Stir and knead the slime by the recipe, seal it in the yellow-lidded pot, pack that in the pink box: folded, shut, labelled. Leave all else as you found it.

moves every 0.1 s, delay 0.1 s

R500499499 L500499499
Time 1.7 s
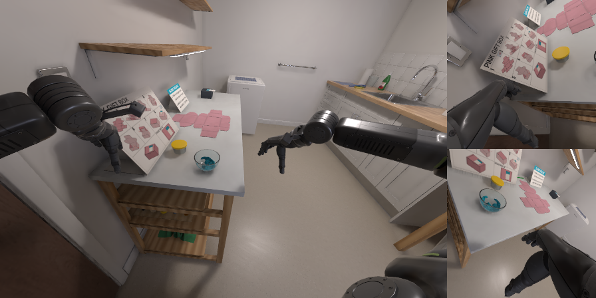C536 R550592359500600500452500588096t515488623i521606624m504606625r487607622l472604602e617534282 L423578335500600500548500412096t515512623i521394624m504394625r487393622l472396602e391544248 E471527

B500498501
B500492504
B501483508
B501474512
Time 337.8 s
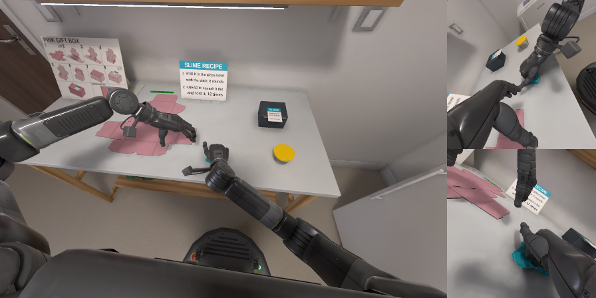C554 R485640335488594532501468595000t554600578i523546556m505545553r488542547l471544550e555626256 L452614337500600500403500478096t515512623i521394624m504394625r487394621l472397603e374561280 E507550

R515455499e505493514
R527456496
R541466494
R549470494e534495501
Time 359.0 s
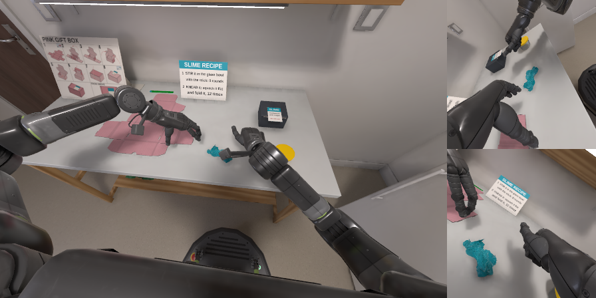C555 R518614333488594531502469595000t554600578i523546556m505545553r488542547l471544550e581619259 L457614338500600500403500477096t515512623i521394624m504394625r487393622l472397603e376560283 E507550

hold
hold
R505500497500489500500 L521501496500512500500t500503498i500497498m500497498r500497498l500498498
R511500494500478500500 L541503493500524500500t500509495i500488494m500491495r500493495l500491494
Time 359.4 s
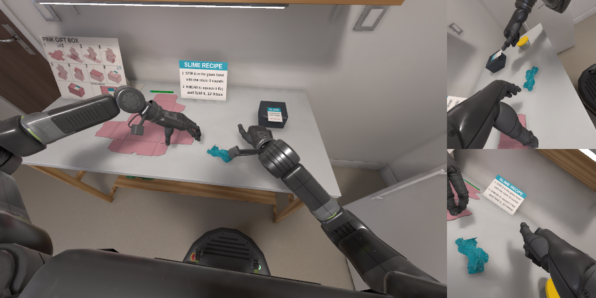C555 R519613333488595530501470595000t554600578i523546556m505545553r488542547l471544550e584618259 L457614338500600500402500478096t515512623i521394624m504394625r487393622l472397603e378560285 E507550

R516500493500472500500 L553504491500530500500t500511494i500490494m500490494
R516500493500471501500 L552504492500530500500t500508496i500493496r500492495
R514499493500471501500 L549506491500530500500t500503498i500495496l499496497
R513498493500471501500 L545508492500528500500i500495496l499497498
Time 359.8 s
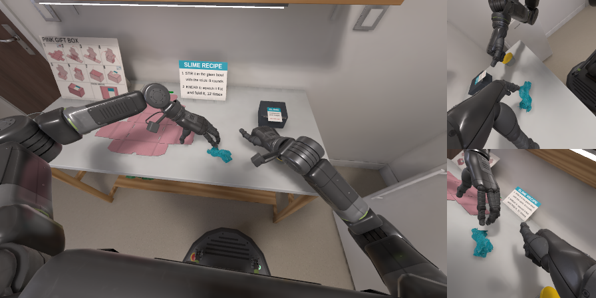C555 R524614330478595523464470588000t554600578i523546556m505545553r488542547l471544550e602609253 L478616335500600500402500521096t515523617i521389622m504384619r487385616l472388597e394565300 E507550

R513498493500471501500 L533513494500520500500i500495496e536508521
R513499494500472501500 L520519496500511500500i500496496l500499499
R512499494500472501500 L508526498
R512499494500472501500 L502528498500501500500
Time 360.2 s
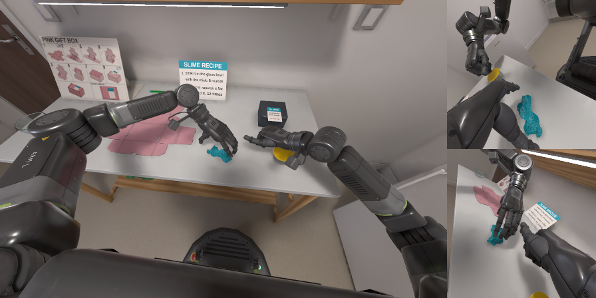C555 R529614327470595512432470567000t554600578i523546556m505545553r488542547l471544550e612598252 L490622333500600499411500545096t515522617i521386620m504383619r487383615l472387596e405570306 E507550

R512498494500472500500 L499518499
R511498495500473500500 L499506499
R506498496500482501500 L499499499501500499500
L499499499
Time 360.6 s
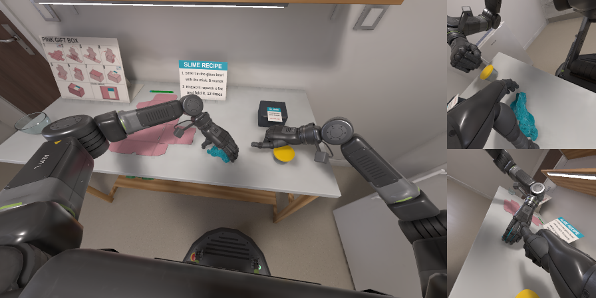C555 R534614324467595500412469537000t554600578i523546556m505545553r488542547l471544550e613595256 L490629332500600499411500545096t515522617i521384618m504383619r487383615l472388597e406572305 E507550

hold
hold
R500499499
hold
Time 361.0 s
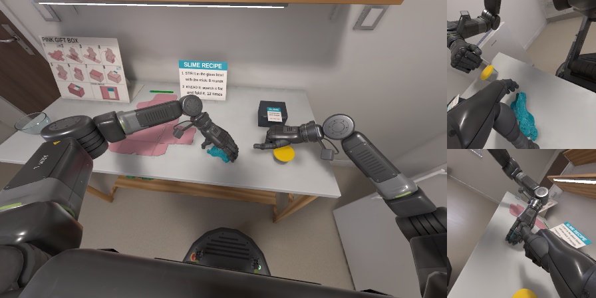C555 R534614324467594499411469535000t554600578i523546556m505545553r488542547l471544550e613595256 L490629333500600500411500545096t515522617i521384618m504383619r487383615l472388596e406572305 E507550

L500502499t500495503i500504503m500506504r500505503l500511508
L500507499500500501500t500490506i500509506m500511506r500511506l500515510
L499509499t500489506i500510507m500512506r500512506l500514509
Li500512505m500512503r500511504l500509504
L499502499t500490503i500513503m500512502r500510501l500509504
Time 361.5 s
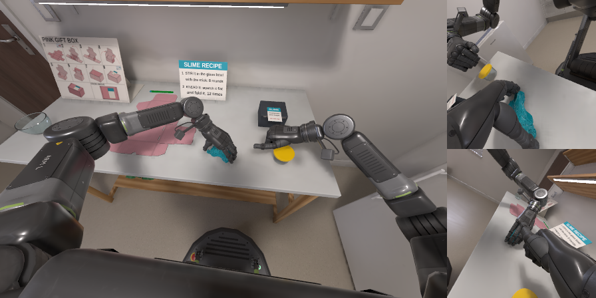C555 R534614324467594499411469535000t554600578i523546556m505545553r488542547l471544550e613595256 L490631333500600500411500545096t515513623i521392623m504391624r487393621l472403606e406573305 E507550

Lt500489501i500512501m500512501r500512500l500512502
L499501500i501507499r500512500l500513501
L499500500t500490500m500512501r500512500l500511500
L499499500t500488500i500508499m500513501r500512500l500510500
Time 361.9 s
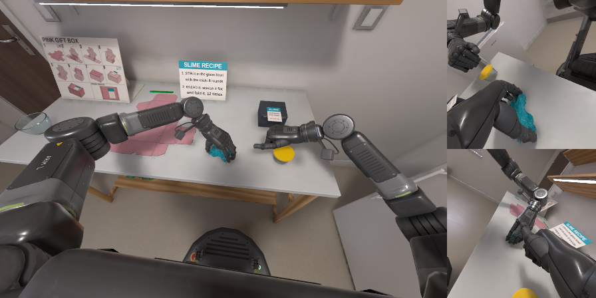C555 R534614324467594499411469535000t554600578i523546556m505545553r488542547l471544550e613595256 L491631333500600499411501545085t515502624i521406626m504400625r487408622l473419609e406573306 E507550

L499498500t500487500i500512500m500513501r500512500l500504500
Lt500488500i500513500m500512500r500512500l500504500
L500498499t500489500i500513500m500512500r500512500l500502500
Lt500489500i500512500m500512500r500505500
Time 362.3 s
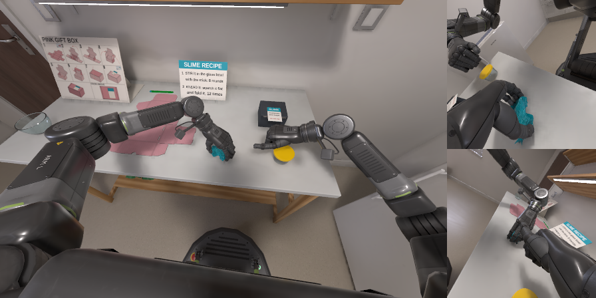C555 R534614324467594499411469535000t554600578i523546556m505545553r488542547l471544550e613595256 L491630333500600500411500545058t515489624i521419625m504414625r487422622l473425609e407573306 E507550

L501498499t500490500i500505500m500512500r500505500
L501499499t500496500i500505500m500507500
L501499500t500497500i500503500m500505500
L501499500t500499500i500501500m500501500l500501500
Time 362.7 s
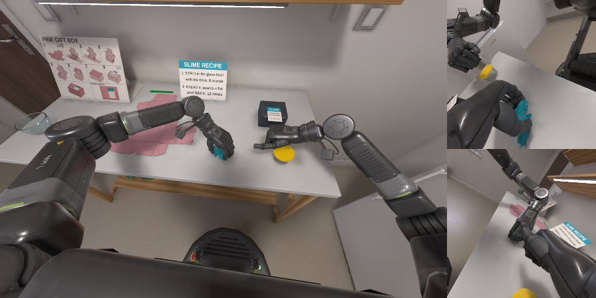C555 R534614324467594499411469535000t554600578i523546556m505545553r488542547l471544550e613595256 L491630333499600500411499545039t516481625i521427625m504426626r487428622l473427609e407573306 E507550

Lt500489498i500504499m500504499r500504500l500504500
L501499499t501478495i499510498m500507498
Lt502472492i499514497m500509498r500504500
L501499499t501480494r500504500l500503500
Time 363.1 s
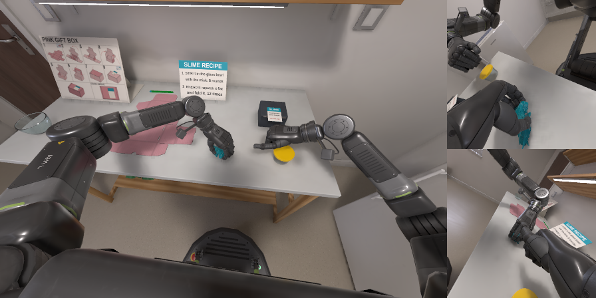C555 R534614324467594499411469535000t554600578i523546556m505545553r488542547l471544550e613595256 L492630333499600500411499545021t516468622i521434624m504431624r487432622l473430609e408573306 E507550

Lt500494499i500505500m500505500r500505500l500505500
L501499499t499504502i500500501r500506500l500506500
Lt499507503l500505500
L501499500t499507503r500504500l500504500
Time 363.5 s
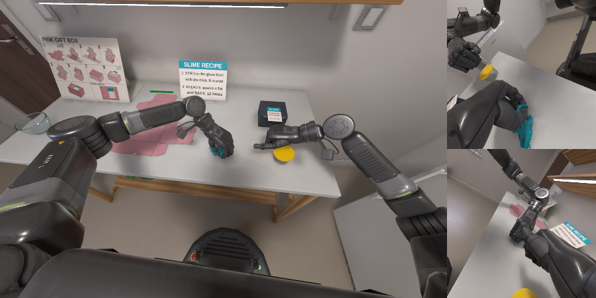C555 R534614324467594499411469535000t554600578i523546556m505545553r488542547l471544550e613595256 L492630333499600500411500545006t516459620i520440624m504436624r487437622l473436609e408573306 E507550

Lt499506503i501499501r500503500
Lt499505502i501498501m500501501l500502500
L501500499r500502500
Lr500502500l500502500
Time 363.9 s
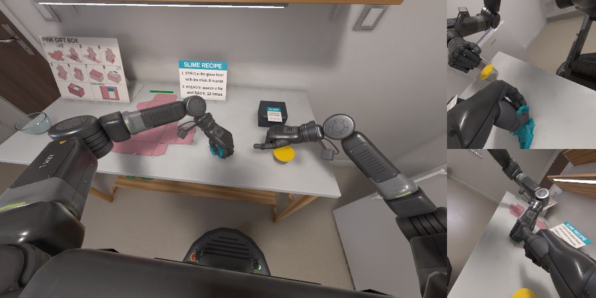C555 R534614324467594499411469535000t554600578i523546556m505545553r488542547l471544550e613595256 L493630333499600500411500545013t516466623i521439625m504437625r487441622l473439609e408573306 E507550

Lt500502500m500501500
hold
Lt500502501
hold
Lt499505502i500496502m500496501r500496501l499496501
Lt499520503i500480504m500481503r500484504l498483502
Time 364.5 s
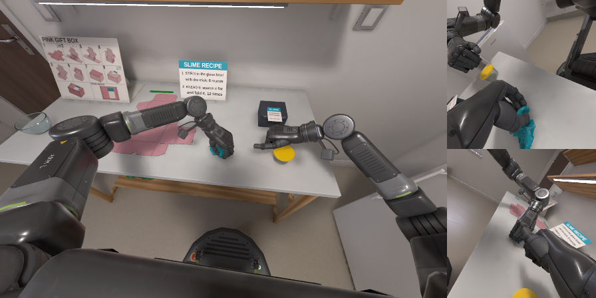C555 R534614324467594499411469535000t554600578i523546556m505545553r488542547l471544550e613595256 L493630333499600500411500545016t516468624i521438625m504438625r487442622l473441609e408573307 E507550

Lt499536501i500467502m500466502r500460502l498468498
Lt500538497i500466499m500463499r500457498l500462493
Li500469494m500470497l501478494
Li500485496m500477496r501486496l502488495
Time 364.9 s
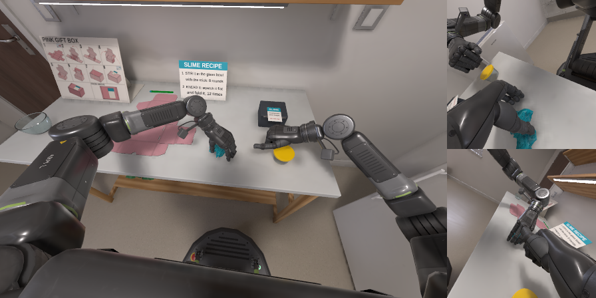C555 R534614324467594499411469535000t554600578i523546556m505545553r488542547l471544550e613595256 L493630333500600500411500545086t515505625i521404627m504403627r487402624l471404607e408573307 E507550

Li500494498m500485496l501494497
Lm500498499r500498500
L498487499m500505501e498491501
L496468500t500501500m500507502e494482502
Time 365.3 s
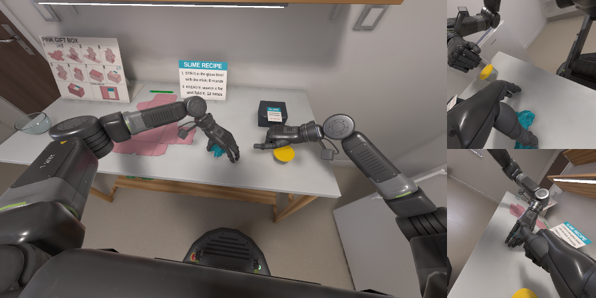C555 R534614324467594499411469535000t554600578i523546556m505545553r488542547l471544550e613595256 L493630333499600500411500545096t515511623i521394624m504388623r488393622l473397603e408572307 E507550

R487503501 L491462501500494500500m500504501e486480498
R464511505 L486473501500483500500
R447516509 L480486502500475500500
R441518510 L476493503500471499500
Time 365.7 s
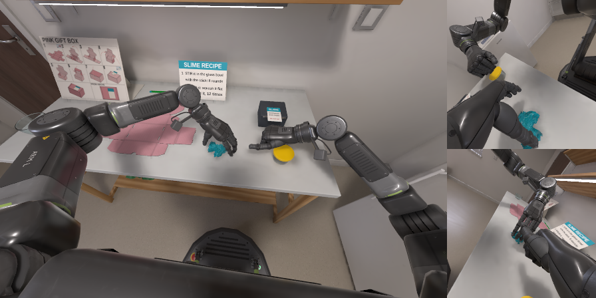C555 R524617326467594499411469535000t554600578i523546556m505545553r488542547l471544550e605599262 L488618333499600500405499531096t515512623i521394624m504393625r487393622l473397603e399566304 E507550

R441518509 L474496503500471499500
R441518509500500500500 L474496502500470500500
R449521508 L475496502500471500500
R462526506501500500500 L476495503500471500500e475489479
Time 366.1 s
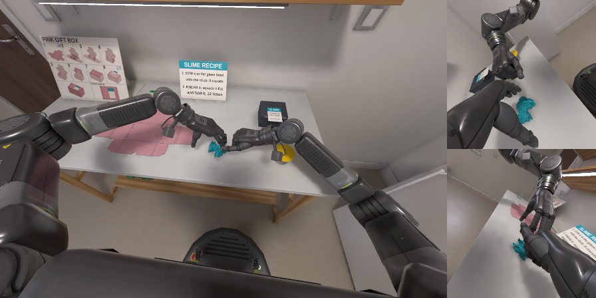C555 R501625330467594498411470535000t554600578i523546556m505545553r488542547l471544550e590605271 L478617335500600500401500488096t515512623i521394624m504393625r487393622l473397603e387563294 E507550

R478528503 L476496502500471500500e478489480
R491526500 L476495502500470500500
R499522499 L476495502500470500500
R502517499 L476495503500471500500
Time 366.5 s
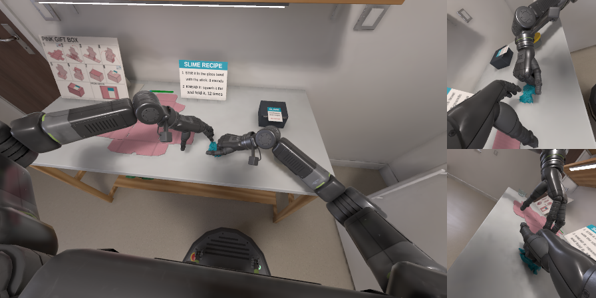C555 R492636331467594499411470534000t554600578i523546556m505545553r488542547l471544550e584609271 L468615336501600500414500449096t515512623i521394624m504393625r487393622l473397603e378559286 E507550

R502514499 L476496503500471501500
R501514499 L476496503500471501500
R501513499 L481496502500477500500
L491498501500488500500
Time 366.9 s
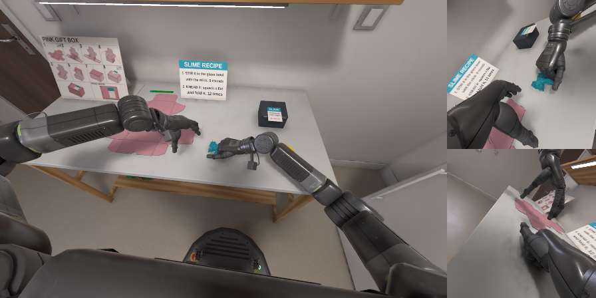C555 R492640332466594500412468534000t554600578i523546556m505544552r488542546l471544550e583611270 L458613338500600500442500419096t515512623i521394624m504393625r487393622l473397603e374559280 E507550

R502511499
hold
R503499499
R503478498 L501499501500500500500
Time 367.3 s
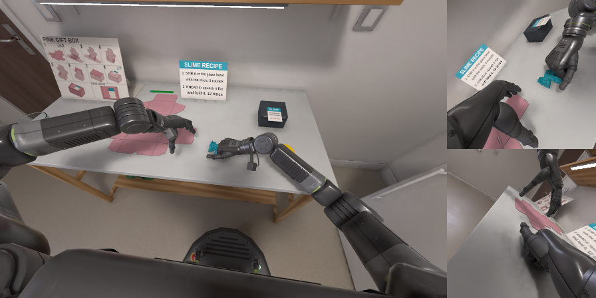C554 R492640332466594501412468534000t554600578i523546556m505544552r488542546l471544550e583611270 L456613338500600500447500415096t515512623i521394624m504393625r487393622l473397603e374559280 E507550

R508460498
R519453496
R532461493
R543468491
